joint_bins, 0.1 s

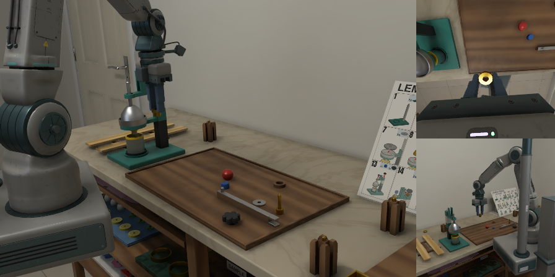R joints -36 10 1 121 -1 50 21, 374 237 213, 0 0 -100, 28 -96 0, 28. Torso joints 576. Camera 77 -929 486, 34 89 -30, 93 -37 -6

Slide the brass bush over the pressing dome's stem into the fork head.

122 130 131 118 127 136 137 46 128
